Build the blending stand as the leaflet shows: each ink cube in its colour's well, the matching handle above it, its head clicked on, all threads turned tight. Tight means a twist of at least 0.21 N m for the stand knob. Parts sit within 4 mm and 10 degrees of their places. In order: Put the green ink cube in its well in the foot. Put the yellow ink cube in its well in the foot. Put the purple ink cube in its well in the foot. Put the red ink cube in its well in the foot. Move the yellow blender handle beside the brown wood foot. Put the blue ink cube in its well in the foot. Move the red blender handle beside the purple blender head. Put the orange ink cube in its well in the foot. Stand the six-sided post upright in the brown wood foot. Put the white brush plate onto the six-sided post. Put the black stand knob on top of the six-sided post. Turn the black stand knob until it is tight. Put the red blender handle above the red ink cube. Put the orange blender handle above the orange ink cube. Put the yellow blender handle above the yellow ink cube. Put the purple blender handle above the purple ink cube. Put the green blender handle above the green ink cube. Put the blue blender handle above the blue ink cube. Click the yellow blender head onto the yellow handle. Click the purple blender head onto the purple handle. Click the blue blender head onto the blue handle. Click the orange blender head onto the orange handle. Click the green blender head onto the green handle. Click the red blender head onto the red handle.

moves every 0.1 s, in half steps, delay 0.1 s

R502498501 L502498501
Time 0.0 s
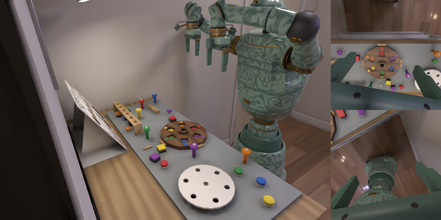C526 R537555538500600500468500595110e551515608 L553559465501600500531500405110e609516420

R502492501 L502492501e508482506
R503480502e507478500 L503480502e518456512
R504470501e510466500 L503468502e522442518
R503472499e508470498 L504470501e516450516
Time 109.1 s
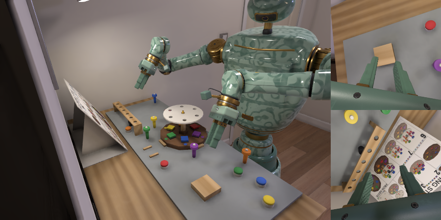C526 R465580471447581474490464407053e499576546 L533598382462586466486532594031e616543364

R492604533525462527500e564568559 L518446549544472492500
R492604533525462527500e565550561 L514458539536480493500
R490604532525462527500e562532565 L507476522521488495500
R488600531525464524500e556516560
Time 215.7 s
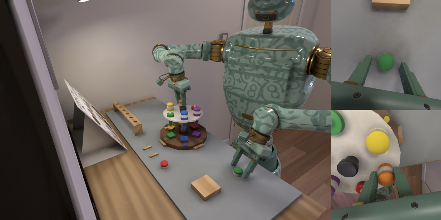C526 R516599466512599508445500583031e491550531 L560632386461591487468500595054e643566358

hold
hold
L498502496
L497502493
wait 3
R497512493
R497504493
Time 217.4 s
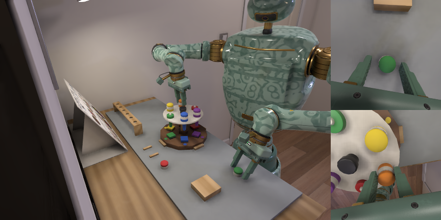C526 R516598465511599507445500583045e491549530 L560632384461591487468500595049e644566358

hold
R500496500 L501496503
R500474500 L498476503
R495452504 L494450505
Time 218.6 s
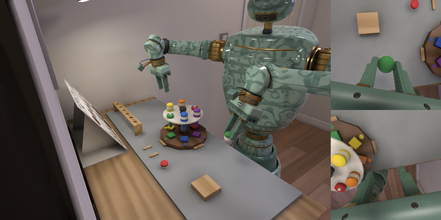C526 R493586482514599508445501584046e495545549 L550596394461592491479500598031e631544358

R432500557503500499500 L425462570500520500500
R449502543 L423480573499520502500
R473500522 L422490575501518503500
R492500509 L422496575501518503500
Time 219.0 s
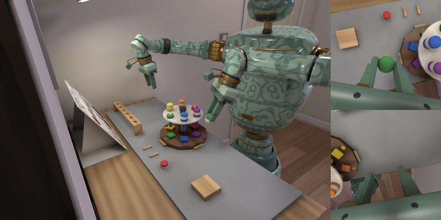C526 R478586494515598509445501584046e498546555 L534588409461592496492501600031e614539366

L422500575501518503500
R500500500500500500500 L421502577501518503500
L421500577501518503500
L422502575501518503500
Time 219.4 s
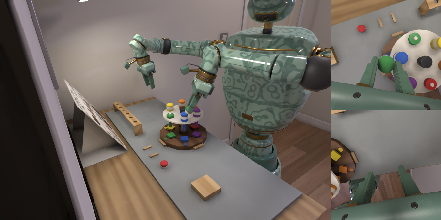C526 R477586495515598509445500584046e498546556 L518587425460592502506500600031e596540379

L431514564501516503500
R503498499 L445530552501514503500
L468540529
L486540510499504502500
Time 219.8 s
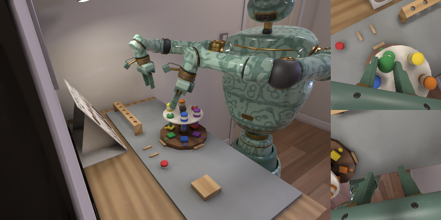C526 R477586495515598509445500584046e498546555 L503590439461592507518500598031e584545393

L498526499
hold
hold
L500500500
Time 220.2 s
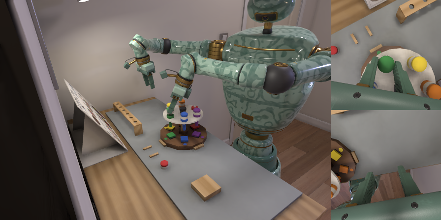C526 R477586495515598509445500584046e498546555 L501596440460591508520500598031e583549395

hold
L502506501
L501512503
L501514503
L502514501
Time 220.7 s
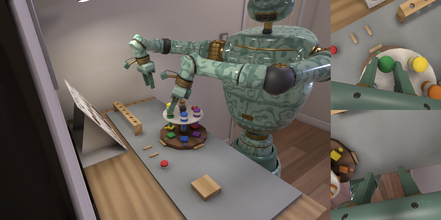C526 R477586495515598509445500584046e498546555 L501597441460591508520500598031e583550395

L503514499
L501518498
L502524501
L503530502e499508502
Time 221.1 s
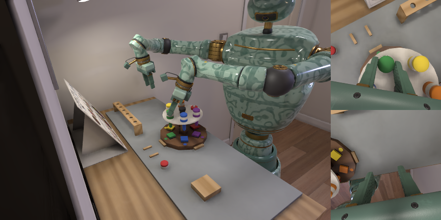C526 R477586495515598509445500584046e498546555 L501599440459591507519501598031e583551395

hold
hold
hold
L508518506
L508510506
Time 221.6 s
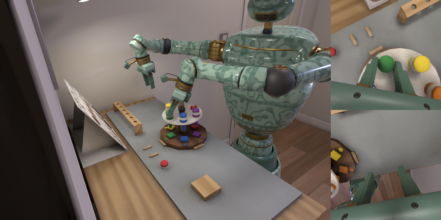C526 R477586495515598509445500584046e498546555 L500599440458590508519501598031e583551394

L508502506
L507496505501500496516
R502498501 L505496503
hold
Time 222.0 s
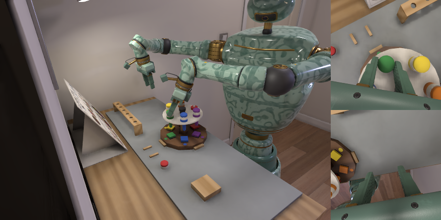C526 R477586495515598509445500584046e498546555 L501599440459591507519500598032e583550395

hold
L502496501
L507478500
L509456497501500498508
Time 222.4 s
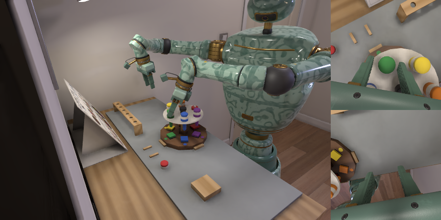C526 R477586495515598509445500584046e498546555 L501599441460591508519500598047e583550395

L506444477499498497500
L501446452501492496500
L495464426500488493500
L491488407500486493500
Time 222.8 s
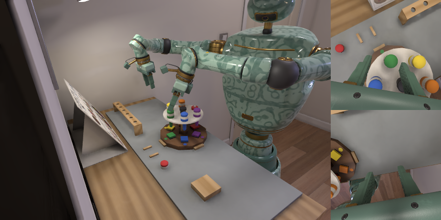C526 R477586495515598509445500584046e498546555 L502589436461592507517500599055e585544393

L489506400500486493500
L490518401500484493500
L492536409498486492500
L493554422498488492500
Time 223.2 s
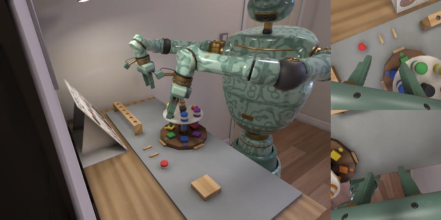C526 R477586495515598509445500584046e498546555 L500589415466594503506499600055e587545390

L494574438499488494500
L494586452499490497500e499540502
L497592462499492497500
L497586469498492496500
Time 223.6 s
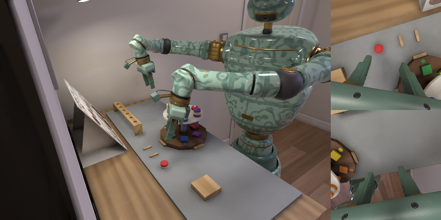C526 R477586495515598509445500584046e498546555 L498604401471596501498499600055e586552390

L496574478
L494554488
L496528495
hold
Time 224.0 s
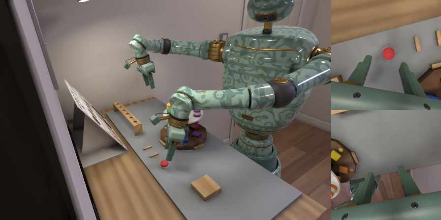C526 R477586495515598509445500584046e498546555 L497620396473596499494500600055e585560393

L500498500500498500500
hold
hold
hold
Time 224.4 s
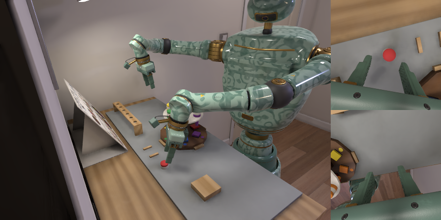C526 R477586495515598509445500584046e498546555 L497621396473596499493500600055e584561394

hold
L503498502
hold
L503498502
L502498501
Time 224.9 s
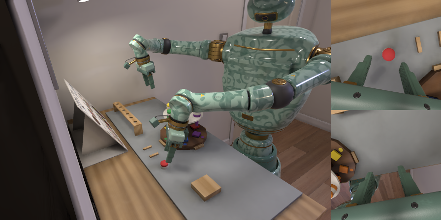C526 R477586495515598509445500584046e498546555 L497621396473596499493500600055e585561394

hold
hold
L494518505499500502500
L489538509
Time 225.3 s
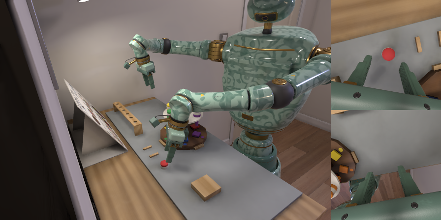C526 R477586495515598509445500584046e498546555 L497621396473596499493500600055e585561394

L484550509
L486548503
L492536502
L496520499
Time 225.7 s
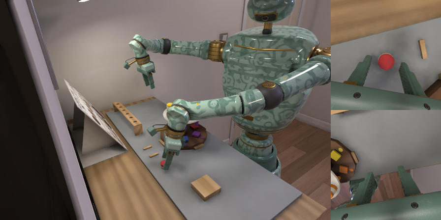C526 R477586495515598509445500584046e498546555 L494631398472596498493500600055e581566401

hold
hold
hold
L500500500500500500465
hold
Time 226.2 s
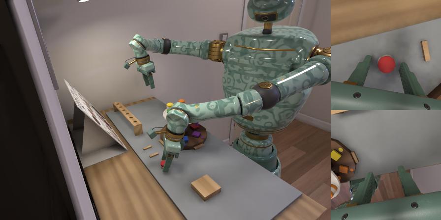C526 R477586495515598509445500584046e498546555 L494633398472596498493500600055e580567404

hold
L502498501
L502494501
L503472502
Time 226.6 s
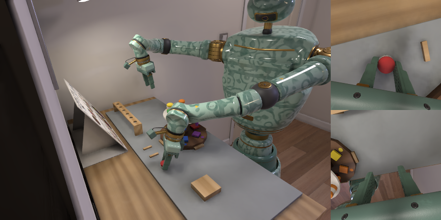C526 R477586495515598509445500584046e498546555 L494633398472596498494500600031e580567405

L505446506
L511422515500502500500e515460454
L516404526500506500500e515448454
L521396534501508498500e514444461
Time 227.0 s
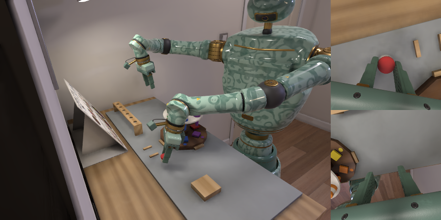C526 R477586495515598509445500584046e498546555 L495623399472596498494500600031e582562398

L523396537501506498500e512444472
L528400544501506498500
L534406553501508498500
L541422567501508498500
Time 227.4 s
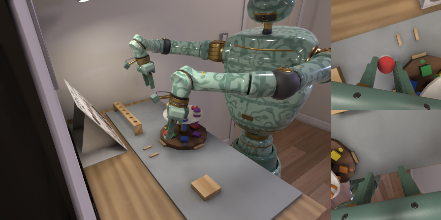C526 R477586495515598509445500584046e498546555 L499601407472596499499500600031e586550391

L547440581501510498500
L554462588500512500500
L556478595500512500500e507468497
L560492597501512498500
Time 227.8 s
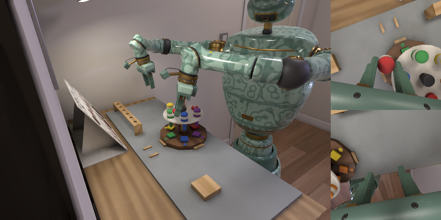C526 R477586495515598509445500584046e498546555 L509588422471596501506501600031e588542388

L559498598502510497500
L559502598501510498500
L560504597501512498500
L553514585501510498500
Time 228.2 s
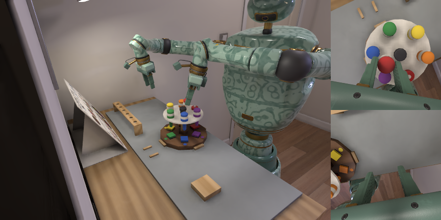C526 R477586495515598509445500584046e498546555 L521587443472596503513500599031e588537389

L541526567501508498500
L524538543
L510540517500502500500
L502526504
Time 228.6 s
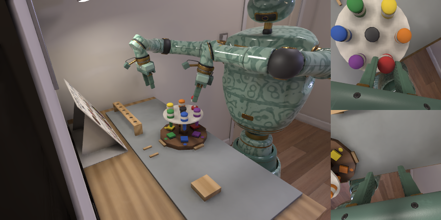C526 R477586495515598509445500584046e498546555 L530592457473596505519500598031e585538393

hold
L502500501
hold
hold
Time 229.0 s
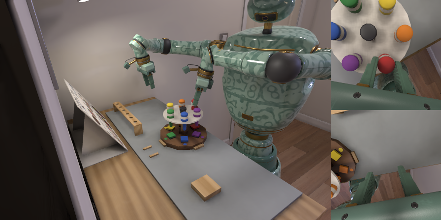C526 R477586495515598509445500584046e498546555 L530596457473596505519500598031e585540394

L503506499
L503512499
L502514501
L502514501
L502514501
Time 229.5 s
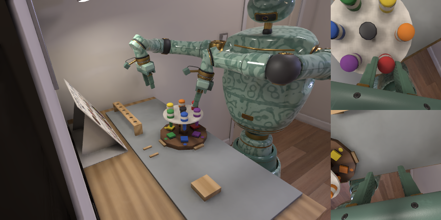C526 R477586495515598509445500584046e498546555 L530598457473596505519500598031e585541393

L500516500
L498520499
L498524496
hold
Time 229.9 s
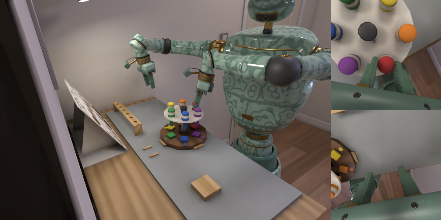C526 R478586496515599509445500584046e498546555 L531600458472596506519500598031e584543393

L496522495
hold
hold
L493514495
L493506495
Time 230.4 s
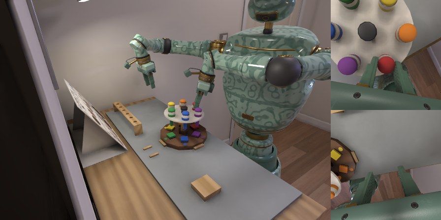C526 R478586496514599509445500584046e498546555 L531600458472596506520500598031e585543393

L493498495
L495492497500500500516
L497492498
hold
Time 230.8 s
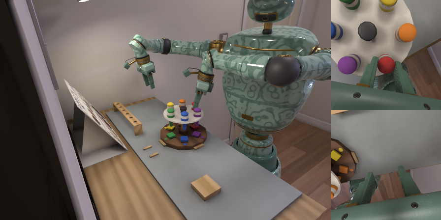C526 R477586495515598509445500584046e498546555 L530599458473596506520500598031e584542393

hold
L503496499
L506478499
L508456496
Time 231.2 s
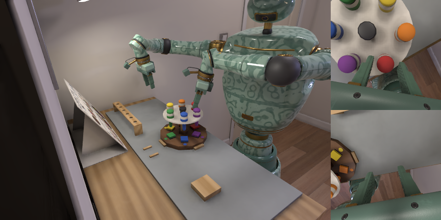C526 R477586495515598509445500584046e498546555 L530599457473596506520500598047e585542393

L509440480498500499500
L509438458499500497500
L509460431501500496500
L510486407499500494500
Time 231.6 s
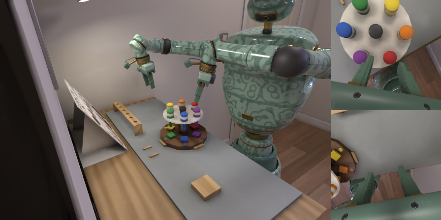C526 R477586496515598509445500584046e498546555 L532588453473596505519500598047e588535390

L511498399499500494500
L512500401499500494500
L513500400497500493500
L510500400497500493500
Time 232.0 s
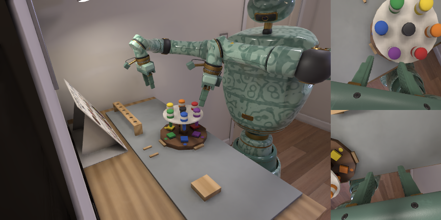C526 R477586495515598509445500584046e498546555 L534586432477597505520499598047e598537378

L511500399499500494500
L510500400498500496500
L510500400498500496500
L511498406
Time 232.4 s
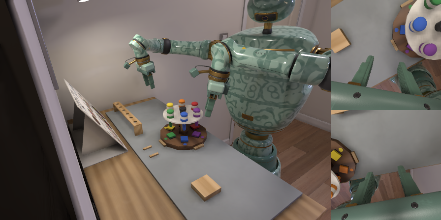C526 R477586495515598509445500584046e498546555 L536586411481598504520500598047e608539370

L510500422499500497500
L506500441
L503498468
L502498489
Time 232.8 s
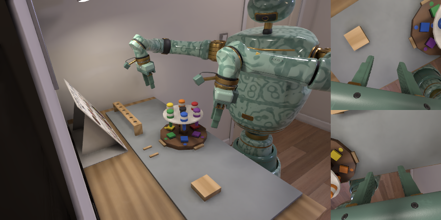C526 R477586495515598509445500584046e498546555 L538586394483598504520499598047e614542365

hold
hold
hold
hold
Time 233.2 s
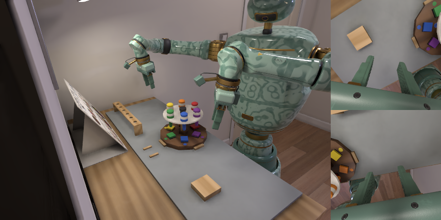C526 R477586495515598509445500584046e498546555 L538586392483598504520500598047e615542365

hold
hold
hold
hold
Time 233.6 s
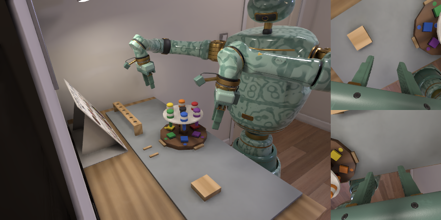C526 R477586495515598509445500584046e498546555 L538586392483598504520500598047e615542365

done
